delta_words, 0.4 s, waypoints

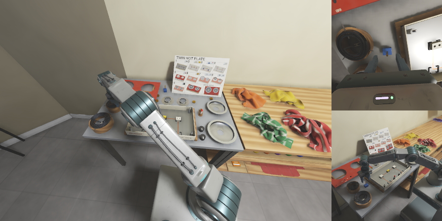R -299 544 523, 3 100 9, 96 0 -28, 52. Base. Camera 633, 0 75 66, 100 0 0

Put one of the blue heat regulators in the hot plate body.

R right 1 down 66 tipaway 0
